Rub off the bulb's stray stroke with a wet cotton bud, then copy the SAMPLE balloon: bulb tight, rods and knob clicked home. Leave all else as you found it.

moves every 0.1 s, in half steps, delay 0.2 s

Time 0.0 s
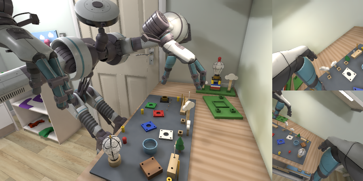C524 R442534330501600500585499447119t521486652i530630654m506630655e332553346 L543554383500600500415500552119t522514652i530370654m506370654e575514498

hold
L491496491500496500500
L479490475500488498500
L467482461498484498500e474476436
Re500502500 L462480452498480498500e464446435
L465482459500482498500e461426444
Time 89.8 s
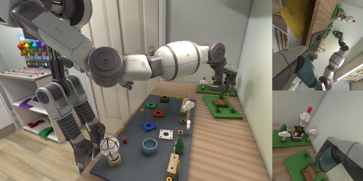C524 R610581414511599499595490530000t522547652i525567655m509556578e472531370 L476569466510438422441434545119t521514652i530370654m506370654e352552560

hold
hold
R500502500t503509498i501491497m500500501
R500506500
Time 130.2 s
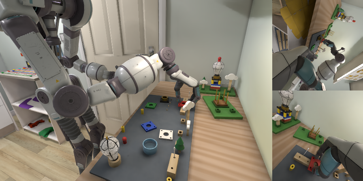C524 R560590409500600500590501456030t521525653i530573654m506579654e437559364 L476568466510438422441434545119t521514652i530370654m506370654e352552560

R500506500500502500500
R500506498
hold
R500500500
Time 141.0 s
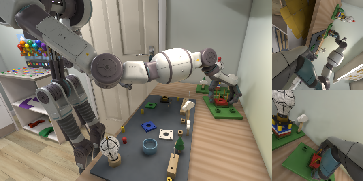C524 R605593410500600499598500483066t521515653i530601655m506601655e469537379 L476569466510438422441434545119t521514652i530370654m506370654e352552560

hold
hold
R500496500
R500476500
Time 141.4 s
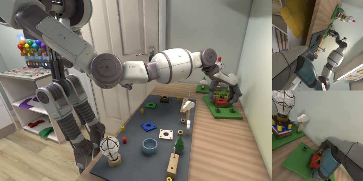C524 R605593410500600499598500483066t522515653i530601655m506601655e469537379 L476569466510438422441434545119t521514652i530370654m506370654e352552560

R500448500
R498420500500498500500
R490410501500496502500
R462422497500484502500e486498452
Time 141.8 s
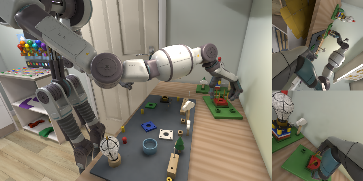C524 R605586410500600499598500483066t522515653i530601655m506601655e470536378 L476568466510438422441434546119t521514652i530370654m506370654e352552560

R434444493500472502500e463516428
R413474484500466502500e442530419
R408492481502462502500e436530423
R408504477502460502500e432524422
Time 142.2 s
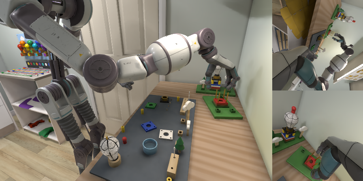C524 R596571410500600499600500496066t522515653i530601655m506601655e467536369 L476569466510438422441433546119t521514652i530370654m506370654e352552560

R413510474502460502500e434518424
R413516470502460502500e433514426
R416514464502460502500e435506427
R419516461502460502500
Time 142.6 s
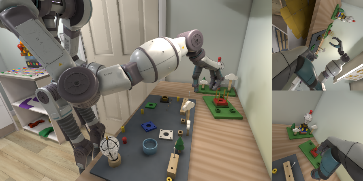C524 R578572405501600498597500524066t522515653i530601655m506601655e453542353 L476569466510438422441433545119t521514652i530370654m506370654e352552560

R421516459502462502500
R423518455502462502500
R426516454502460502500
R426516448501460504500
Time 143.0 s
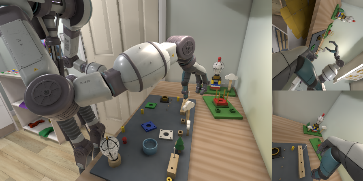C524 R561574397501600498587500549066t522515653i530601655m506601655e439542339 L476569466510438422441433545119t521514652i530370654m506370654e352552560

R429514444501460504500
R431516440502460502500
R434516437502462502500
R436516433502462502500
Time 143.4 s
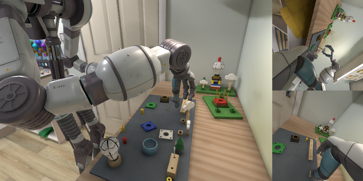C524 R546577387501600498569501572066t522515653i530601655m506601655e428539326 L476569466510438422441434545119t521514652i530370654m506370654e352552560

R437518431502460502500
R439518427502460502500
R444518426499462504500
R454524435500468502500
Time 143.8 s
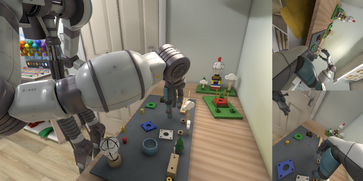C524 R532580373501600499547500589066t522515653i530601655m506601655e418535317 L476569466510438422441434545119t521514652i530370654m506370654e352552560

R466532451500476502500
R480540471500486502500
R493536489
R500524498500500502500
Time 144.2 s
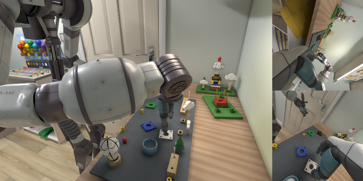C524 R524585361501600499527501596066t522515653i530601655m506601655e412532312 L476569466510438422441433545119t521514652i530370654m506370654e352552560

hold
hold
R498500500
hold
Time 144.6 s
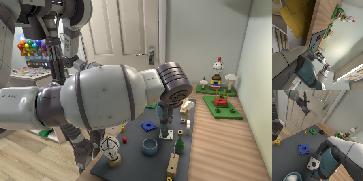C524 R523589361500600499527501596066t522515653i530601655m506601655e412533313 L476568466510438422441434545119t521514652i530370654m506370654e352552560

hold
hold
R500516500
R500530500
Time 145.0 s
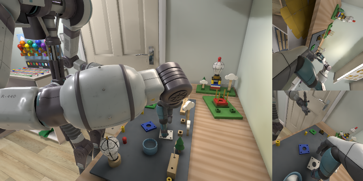C524 R523589361500600499527501596066t522515653i530601655m506601655e411533313 L476569466510438422441434545119t521514652i530370654m506370654e352552560

R500536500502500500500
R502526498
R500514500
hold
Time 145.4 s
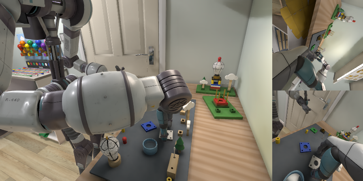C524 R523595360500600500527500596066t522515653i530601655m506601655e411535314 L476569466510438422441434545119t521514652i530370654m506370654e352552560

hold
hold
Rt500502500i500498500m500498500
Rt500505500i500495500m500495500
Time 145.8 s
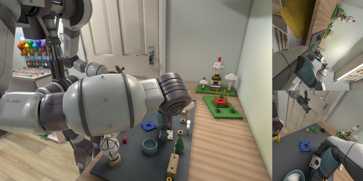C524 R523596360500600500527500596066t522515653i530601655m506601655e411535314 L476568466510438422441434545119t521514652i530370654m506370654e352552560

Rm500495500
Rt500505500i500495500m500495500
Rt500504500i500494500m500495500
Rt500504500i500494500m500495500
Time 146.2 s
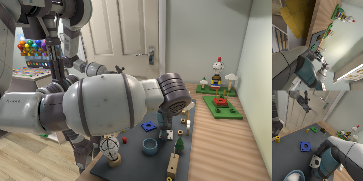C524 R523596360500600500527500596057t522519654i530596655m506597655e411535314 L476569466510438422441434545119t521514652i530370654m506370654e352552560

Rt499504500i500494500m500495500
Rt499504500i500494500m500495500
Rt500504500i500494500m500495500
Rt500505500i500498500m500495500
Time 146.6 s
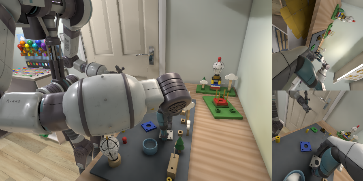C524 R523596360500600500527500596046t521524654i530589655m506590655e411535314 L476569466510438422441434545119t521514652i530370654m506370654e352552560

Rt500500499m500495500
Rt500502500i500497500m500499500
Rt501507499i500493499m500498499
Rt501509499i500493499
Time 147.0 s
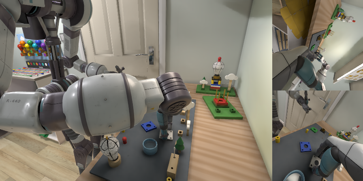C524 R523596361500600500527500596039t521526653i530586655m506586655e411535314 L476569466510438422441434545119t521514652i530370654m506370654e352552560

Ri500494499m500498500
Rt500506499i500495499m500497500
hold
Rt500508499i499495499m500497499
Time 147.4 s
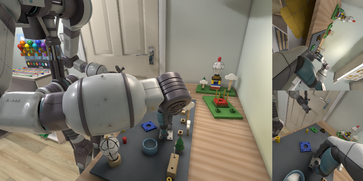C524 R523595361500600500527500596031t522531653i530580654m506585654e411535314 L476569466510438422441434545119t521514652i530370654m506370654e352552560

hold
Rt501510498i500494498m500497499
R500498498m500496499
R502492498t501511497i500493498
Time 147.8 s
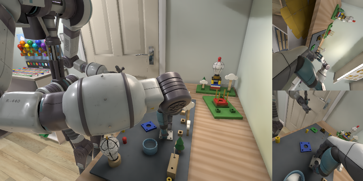C524 R523595361500600500527500596030t521531653i530580654m506584655e411535314 L476569466510438422441434545119t521514652i530370654m506370654e352552560

R502486500
R500486500t501513497m500495498
R498492500
R500496500
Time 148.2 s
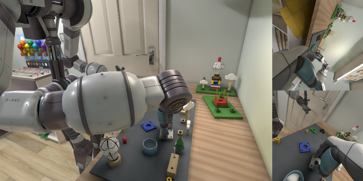C524 R523594360500600500527500596030t521531653i530580654m506584655e411535314 L476568466510438422441434545119t521514652i530370654m506370654e352552560

hold
hold
hold
R498480500
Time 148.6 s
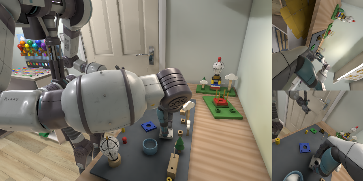C524 R523593360500600500527500596030t521531653i530580654m506584655e411534314 L476568466510438422441434545119t521514652i530370654m506370654e352552560

R498460502500504500500
R493458509500514500500
R484476516500524500500
R479490521500532500500
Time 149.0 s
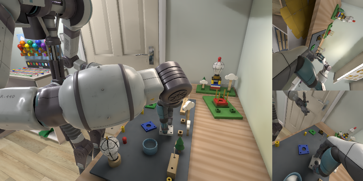C524 R523587361501600500529500596030t521531653i530580654m506584655e411533312 L476568466510438422441434546119t521514652i530370654m506370654e352552560

R477494521500536500500
R477498523500538500500
R476500525500538498500
R476500525502538498500
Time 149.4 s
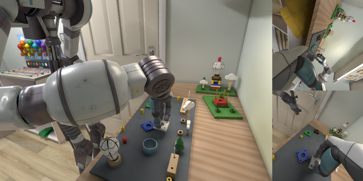C524 R519585365500600499550501586030t521531653i530580654m506585655e403533310 L476569466510438422441434545119t521514652i530370654m506370654e352552560

R476500525502538500500
R477498523500538500500
R477500523500538500500
R475500523500538498500
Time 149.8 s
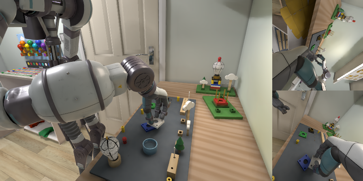C524 R514585370500600500572500569030t521531653i530580654m506584655e394534309 L476568466510438422441434545119t521514652i530370654m506370654e352552560

R477502523500536498500
R481510520500530498500
R488522515500524500500
R493530509
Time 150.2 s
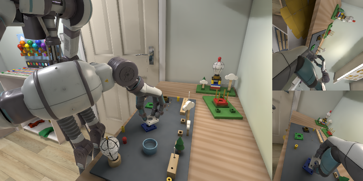C524 R509585375501600500588499548030t521531653i530580654m506584655e386537311 L476568466510438422441434545119t521514652i530370654m506370654e352552560

R497532504500504500500
R500522500
hold
hold
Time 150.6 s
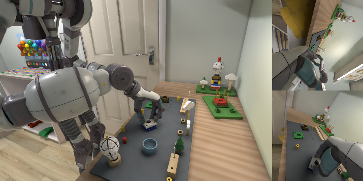C524 R508591376501600500591499541030t521531653i530580654m506584655e382541314 L476569466510438422441434545119t521514652i530370654m506370654e352552560

hold
hold
R500504500500502500500
R500508500
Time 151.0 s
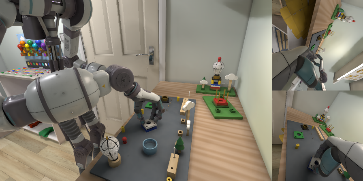C524 R508592376501600500591499541030t521531653i530580654m506584655e382542315 L476568466510438422441434545119t521514652i530370654m506370654e352552560

R500510500500504500500
R500508500
R500508500
R502508500
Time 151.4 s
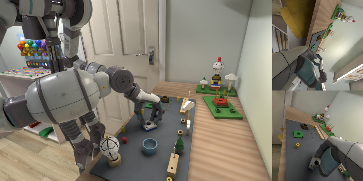C524 R508593376501600500592499539030t521531653i530580654m506584655e382542315 L476569466510438422441434545119t521514652i530370654m506370654e352552560

R500500500
hold
hold
hold
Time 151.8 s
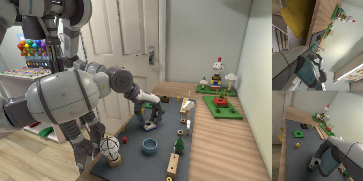C524 R508593376501600500592499539030t521531653i530580654m506584655e382543316 L476569466510438422441433545119t521514652i530370654m506370654e352552560

hold
hold
Rt501512497m500496498
Rt501506499i500499499m500500499
